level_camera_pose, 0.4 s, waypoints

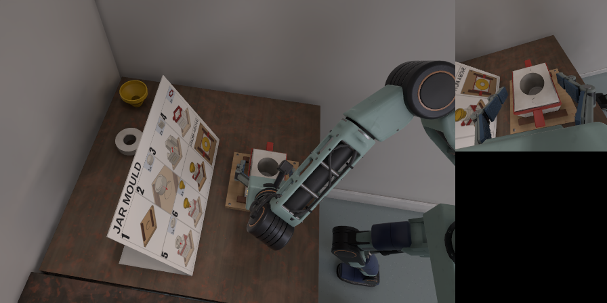R 139 775 410, 12 63 77, 99 0 -15, 120. Base. Camera 893, 4 86 51, 100 -4 0
R535694353512563577599500485120 B500500500

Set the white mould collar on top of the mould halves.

R530681355483562577598500521116
